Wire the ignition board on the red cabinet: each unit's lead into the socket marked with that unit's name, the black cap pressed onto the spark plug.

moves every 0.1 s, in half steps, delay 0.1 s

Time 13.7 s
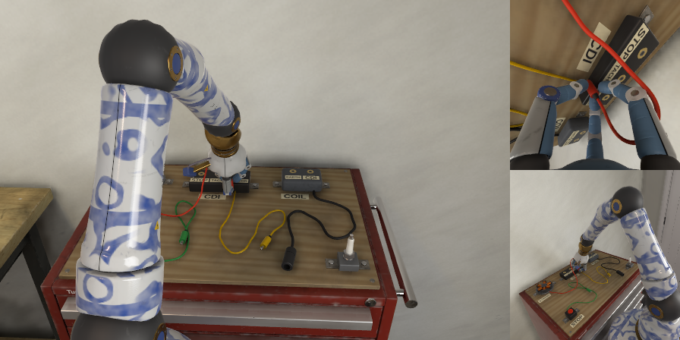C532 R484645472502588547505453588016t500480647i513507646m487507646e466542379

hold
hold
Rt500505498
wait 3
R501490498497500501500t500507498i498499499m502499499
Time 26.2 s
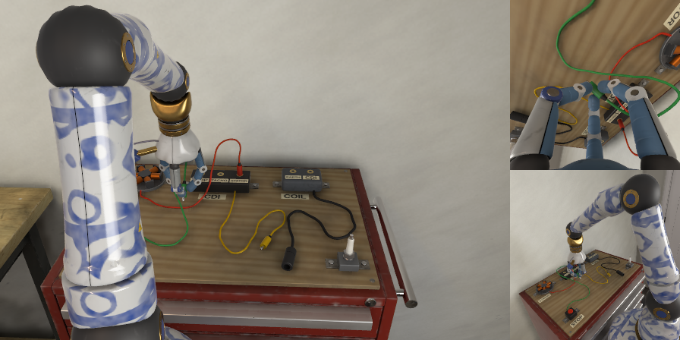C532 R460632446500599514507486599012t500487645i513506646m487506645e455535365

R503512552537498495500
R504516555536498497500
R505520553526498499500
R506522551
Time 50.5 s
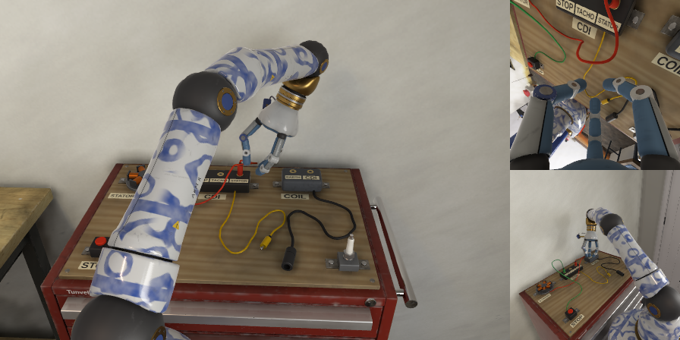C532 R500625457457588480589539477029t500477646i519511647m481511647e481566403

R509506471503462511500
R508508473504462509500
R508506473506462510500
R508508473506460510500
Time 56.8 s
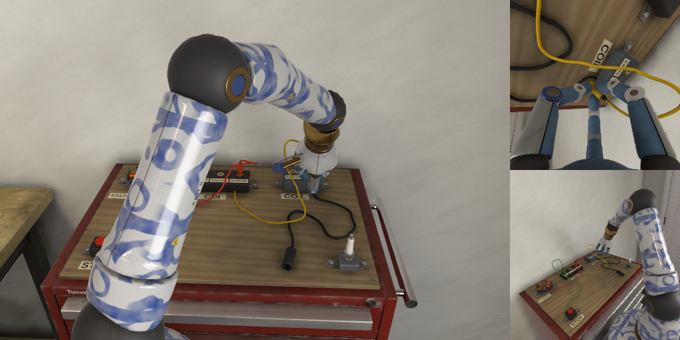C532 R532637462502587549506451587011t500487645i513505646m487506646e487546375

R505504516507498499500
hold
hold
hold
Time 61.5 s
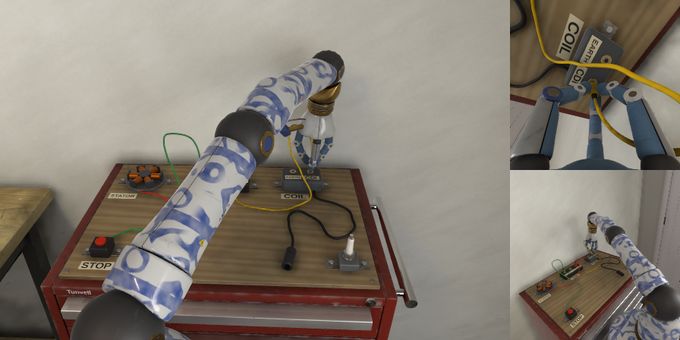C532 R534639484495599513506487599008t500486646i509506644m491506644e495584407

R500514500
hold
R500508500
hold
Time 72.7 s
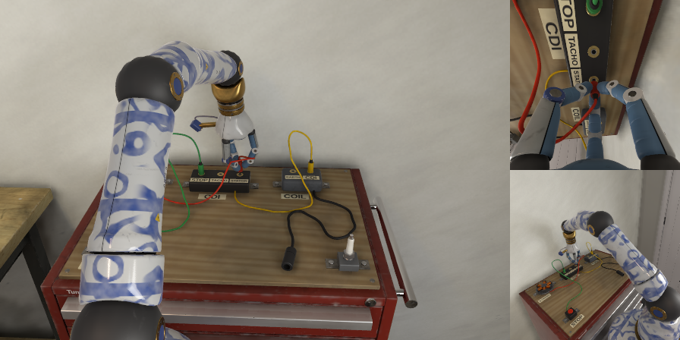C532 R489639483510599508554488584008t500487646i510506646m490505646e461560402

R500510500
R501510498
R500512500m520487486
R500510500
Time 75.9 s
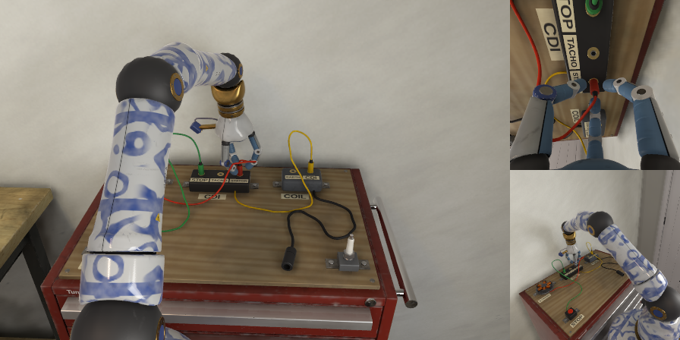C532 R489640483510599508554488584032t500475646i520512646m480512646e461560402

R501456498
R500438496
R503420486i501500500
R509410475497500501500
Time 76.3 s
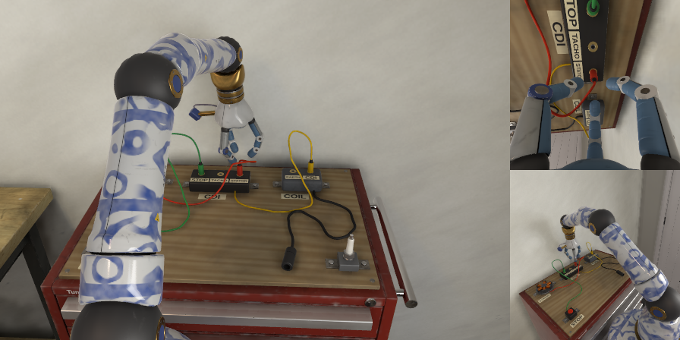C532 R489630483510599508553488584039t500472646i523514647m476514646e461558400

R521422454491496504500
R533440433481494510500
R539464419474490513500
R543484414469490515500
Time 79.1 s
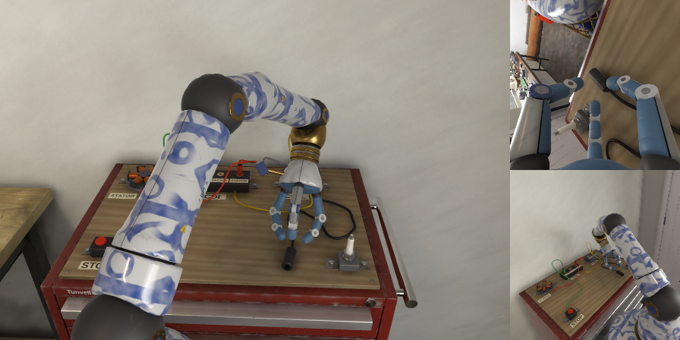C532 R518643418483571431516571569039t500472646i524514647m476514646e484567402

R493530487
R497526494
R499520497
R500516500
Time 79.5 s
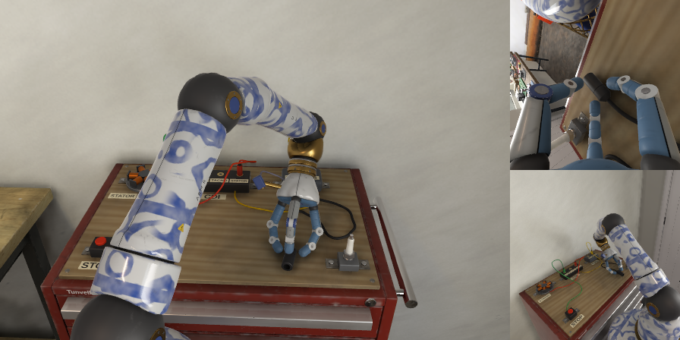C532 R517649415483571431516571569039t500472646i524514647m476514646e483566402

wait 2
Rm500502501
Ri501502501
R500502500t500502500i498501501m501501501
R500504500t500505500i496499501m504499501
R500506500
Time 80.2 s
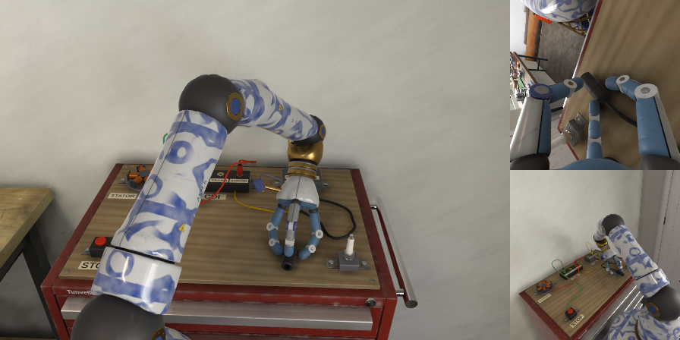C532 R517650416483571431516571569037t500473646i524512646m476512646e483567403

Rt500505500i495499500m505499500
Rt500505500i495499500m505500500
Rt500505500i495499500m505500500
Rt500499500i496499500
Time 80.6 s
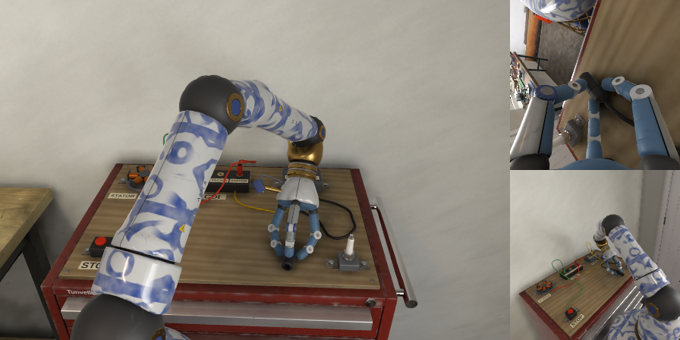C532 R517651416483571431516571569025t500479647i518509646m481509646e483568403

R500498500t500502499i497500499m503500499
R498486499t500508497i491497496m509497496
R498472499503498499500t500513495i486493492m514493493
R501454498514500496500t500511495i484492491m516492491
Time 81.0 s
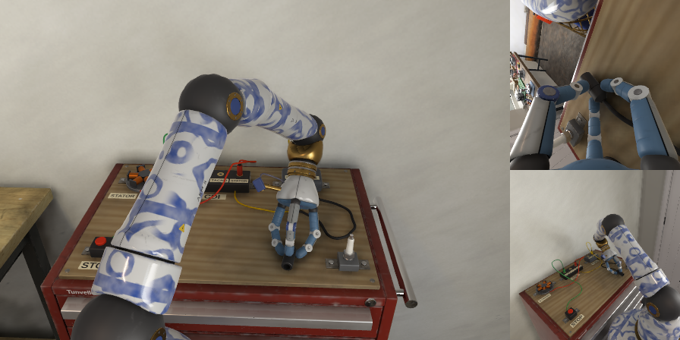C532 R517649416483571431516571569020t500483646i517508646m483508646e483567403

R504442497527502492500t500508496i484492491m516492491
R505440496535504490500
R506444494536502488500
R507448495536502488500m516493492
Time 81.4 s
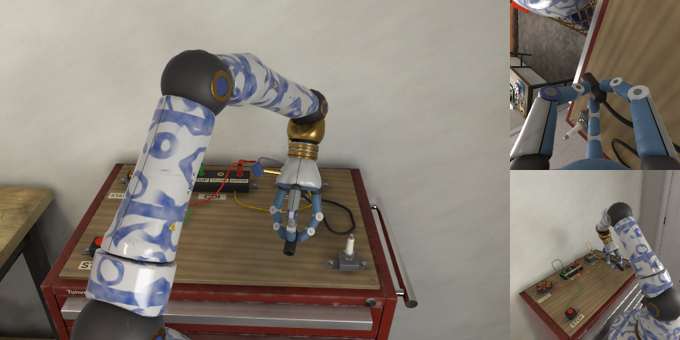C532 R517638416487584447521555581018t500485645i516507646m483508645e479555393

R508452493535504490500t500507497i483493492
R511454492535504490500
R515458494536502488500
R516460493536502488500
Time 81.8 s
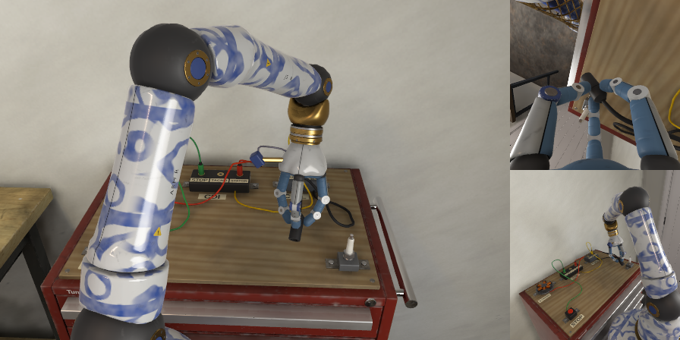C532 R520629415493595471526530592018t500484645i516507646m483508646e475543377

R518462492536502488500i483494491
R522464489538504489500
R526466490538504489500
R529470489536502488500i483494491m517494492
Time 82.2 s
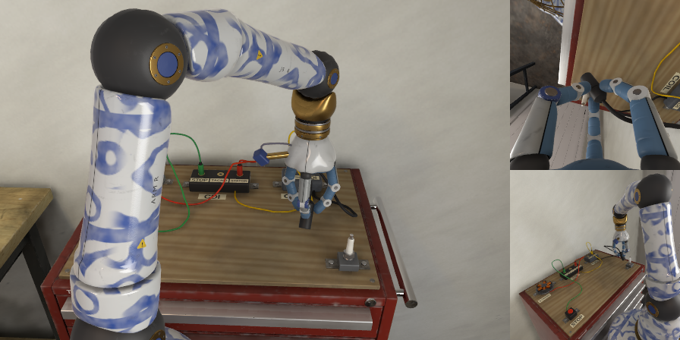C532 R524621414501600498529502596018t500484645i516507646m483508646e470536362

R532474488536502488500
R534478489538502489500
R537484487538502489500
R543492485536504488500
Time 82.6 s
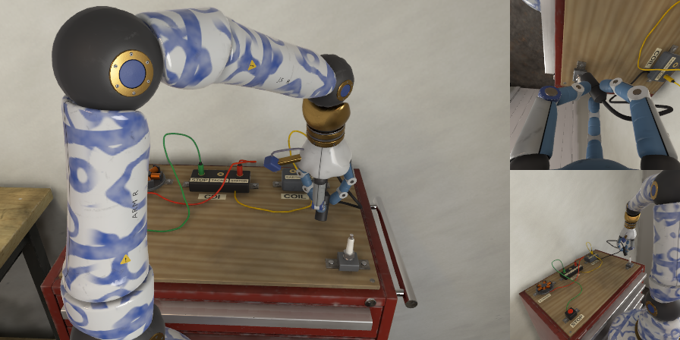C532 R531616412509597524530474592018t500485645i516507646m483508646e466532349

R545498486536504488500
R547508485535502490500t500506497i483495491m518494491
R546516484534502489500
R535522487525502491500
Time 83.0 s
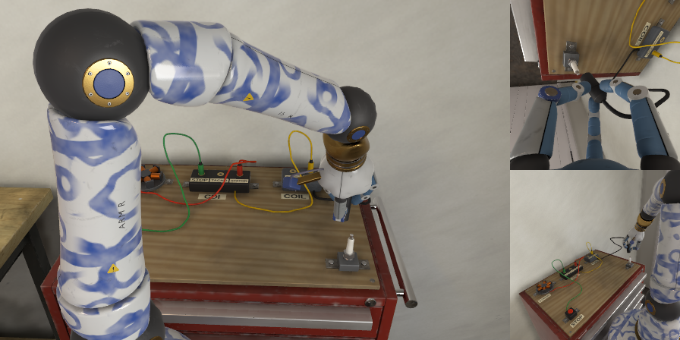C532 R541616410516586547529450582018t500485645i516508646m483508646e465532344

R521524491515502494500i482495491
R509516496
R504506500
Rm518495491
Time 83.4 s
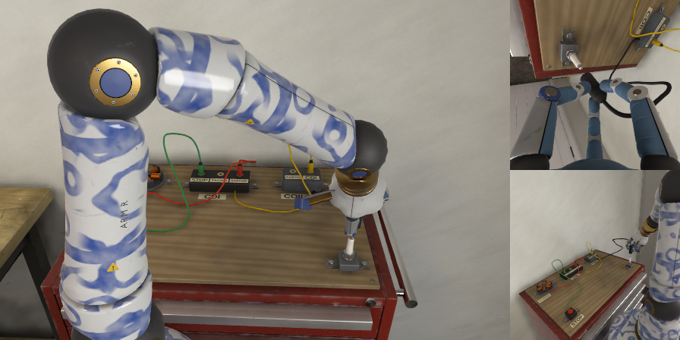C532 R545620409520581555528441576018t500485645i516508646m483508646e467532345

Ri482496491
hold
hold
R497506501503500499500
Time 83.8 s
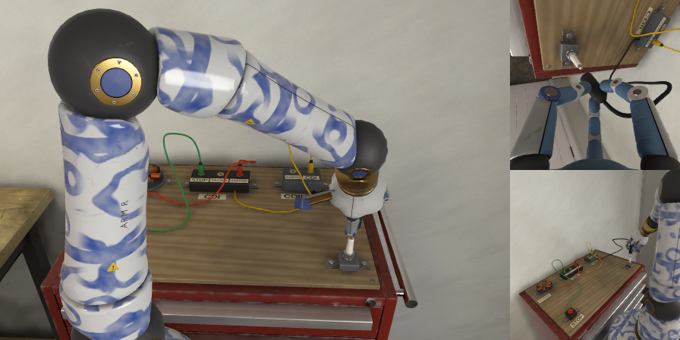C532 R545620409520581555528442576018t500485645i516508646m483508646e467532345

R497514501t500505498
R497520501
R500520500502500501500
R500518500
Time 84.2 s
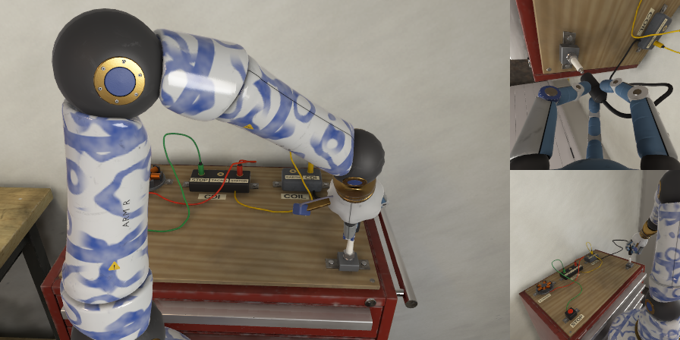C532 R545623409520580556528440576018t500485645i516508646m483508646e467532346

R500516500
R499516502
R498518499
R500518500
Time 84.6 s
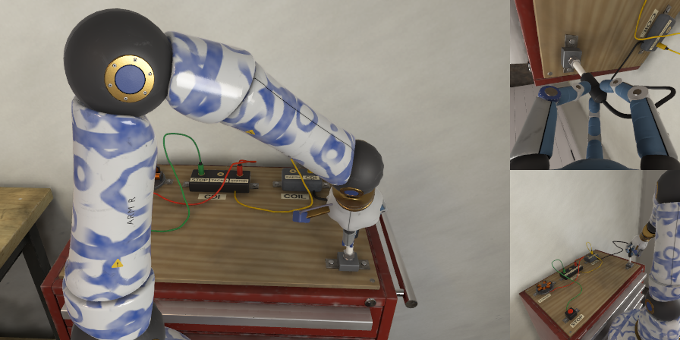C532 R545627409520580556528440575018t500485645i516508646m483508646e469533348

R500516500
R500514500t500504498
R500514500m519495490
hold
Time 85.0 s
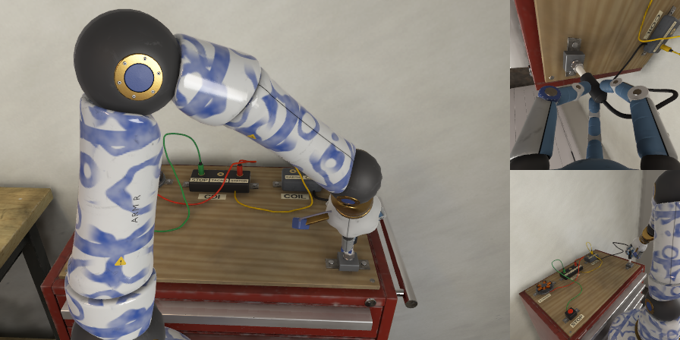C532 R545630409520580556528440575018t500485645i516508646m483508646e471533349

Rm518495491
R500502500i481496490
hold
Rt500506497i477494487m522492487
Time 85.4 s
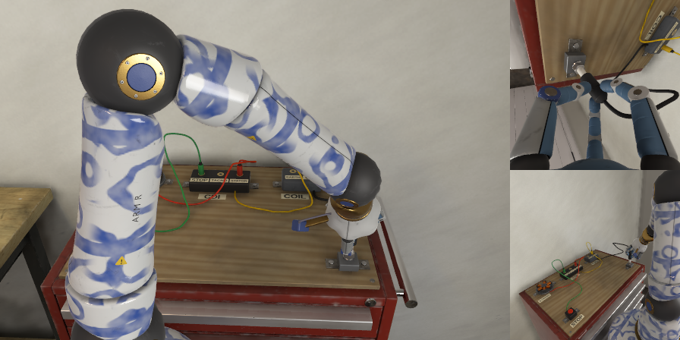C532 R544631409520580556528440575018t500485645i516509646m484509646e471533350

R500504500t500509496i474492484m526490484
R500508500i473491484
R500510500t500509496
R502510501i474492484
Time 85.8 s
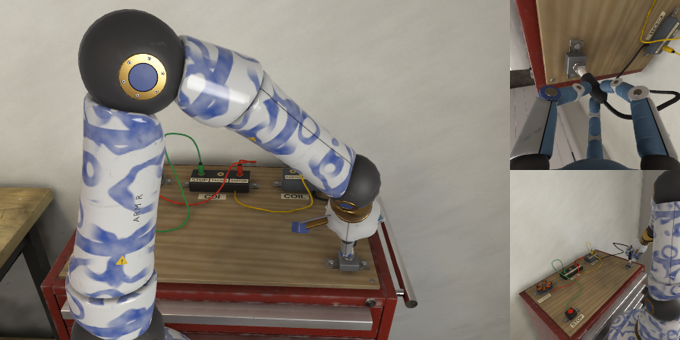C532 R544632409520580556528440575017t500486644i515508645m484509645e471533350

R500512500
R499514502m525491485
R499516502t500507497
R501516503
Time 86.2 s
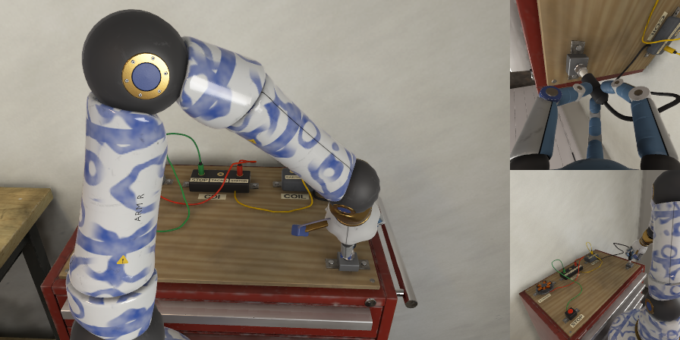C532 R544633409520580557528440575017t500487644i515510645m484510645e472534351

R501512503m526490484
hold
hold
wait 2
R501502503
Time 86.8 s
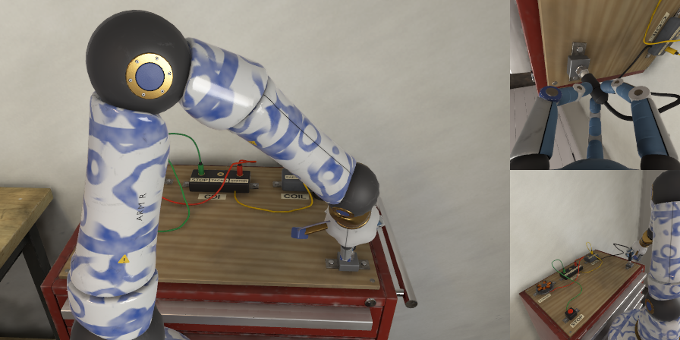C532 R544634409520580557528440575017t500487644i515510645m484510645e473534352

R501496503t500506498
R499494502
Ri473492484m527490483
R500496500i472492483m528490482
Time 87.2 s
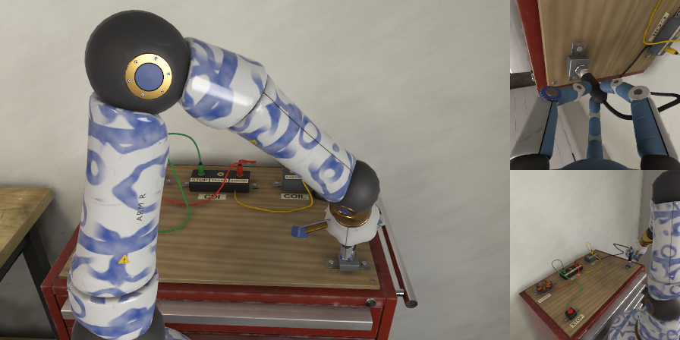C532 R544634409520580556528440575018t500485645i515508645m484509645e472534351

hold
Ri473492484m527491483
hold
Rt500505498i479494489m520492489
R500498500t500502499i492498497m508498497
R500500500t500499500i500501500m500501500
Rt500499500i501501500m499501500
R500498500t500498500i501501500m499501500
Rt500498500i501501500m499501500
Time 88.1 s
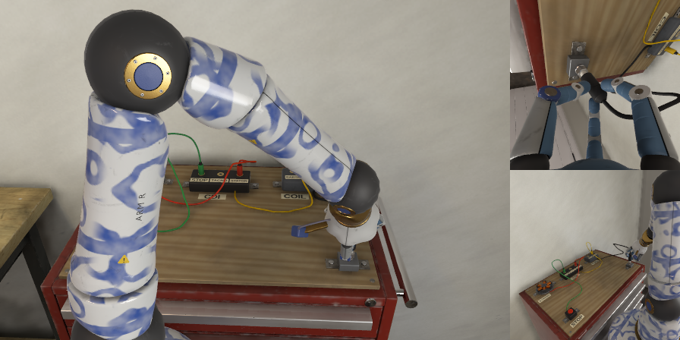C532 R544634409520580556528440575022t500483645i518509646m482509646e472534351

R500496500t500493500i504504500m495503500
R499492497t500488501i509506500m492506500
R498486495i507505500
R494476485m496503501
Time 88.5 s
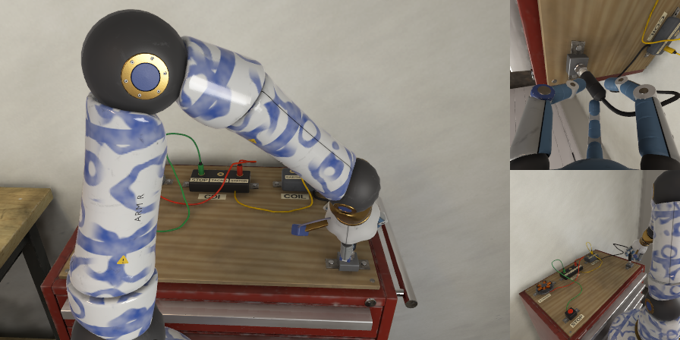C532 R544633409520580556528440575037t500474646i523513646m476513646e472533351

R492468477
R488458468t500499500
R487448463
R487438465
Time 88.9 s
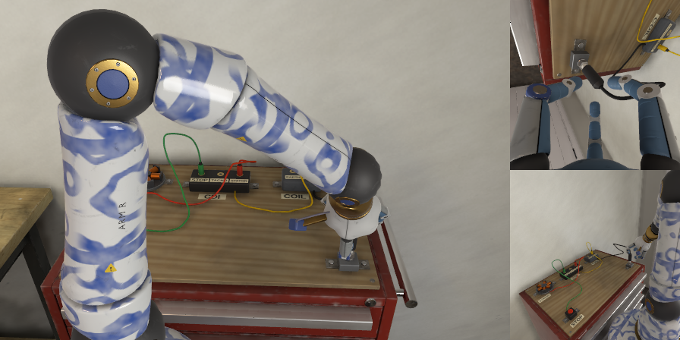C532 R542625403520580557528440575044t500470646i526515646m473515647e467532344

R492434470
R493438480
R495448488
R498460495
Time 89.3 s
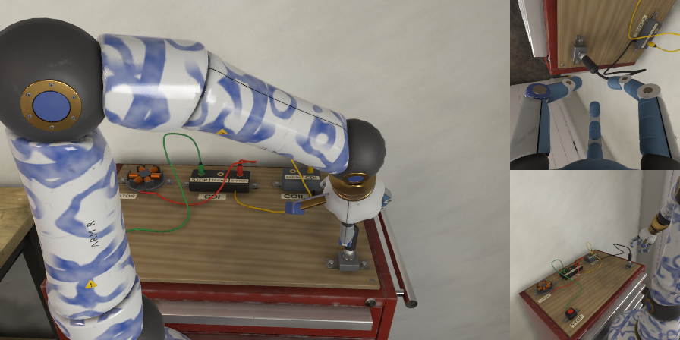C532 R540612398520580556528440575044t500470646i526515646m474515647e459532334

R501468498
R502482501
hold
hold
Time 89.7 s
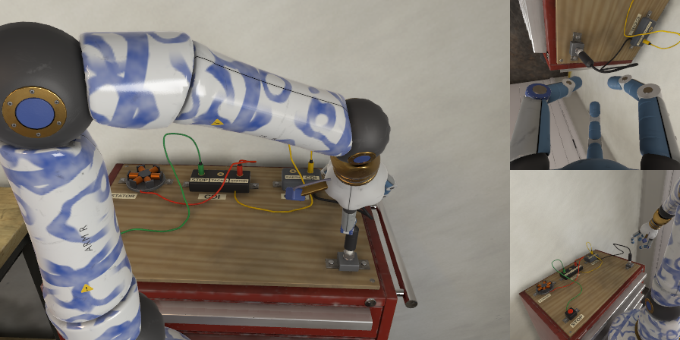C532 R540607397520580556528440575044t500470646i526515646m474515647e457532332

R500500500
hold
hold
hold
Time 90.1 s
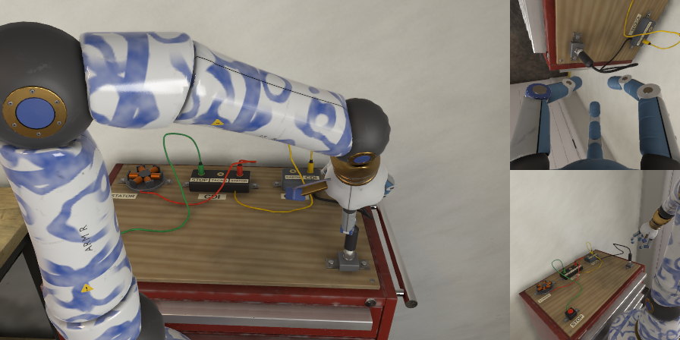C532 R540607397520580556528440575044t500470646i526515646m474515647e457532332

hold
hold
hold
hold
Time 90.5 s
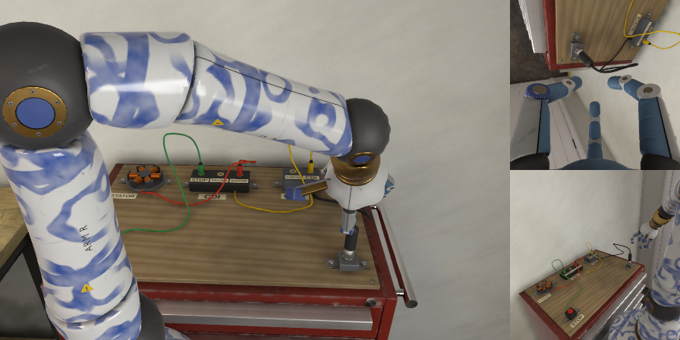C532 R540607397520580556528440575044t500470646i526515646m474515647e457532332

done
